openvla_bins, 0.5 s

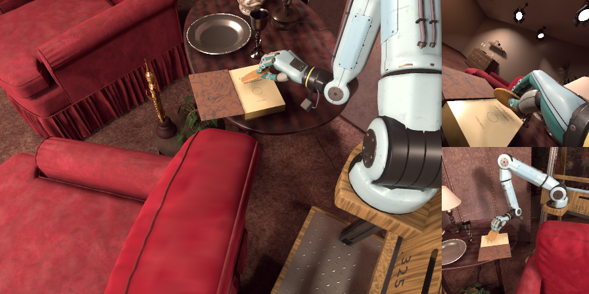R 128 -226 1007, -58 2 81, -56 -73 -38, 2, tips 15 39 124, 21 56 125, 5 55 125, -12 52 121, -28 54 109. Camera 1413, -6 -57 -82

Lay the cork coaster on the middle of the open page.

126 135 138 128 128 128 0 128 128 128 128 128 128 128 128 128 128 128 128 128 128 128
